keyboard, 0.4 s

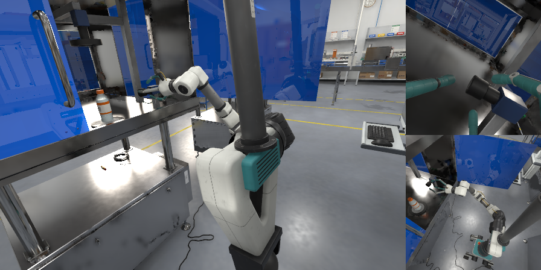R -303 156 1030, -79 13 61, 61 0 79, 66, tips 0 -39 199, 34 20 200, -34 19 199. Base. Camera 771, -3 38 92, 100 7 0

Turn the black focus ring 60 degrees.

> a29 f11 w22 i2 j2 x1 thumb 0 -3 0 index 3 1 1 middle -3 2 0
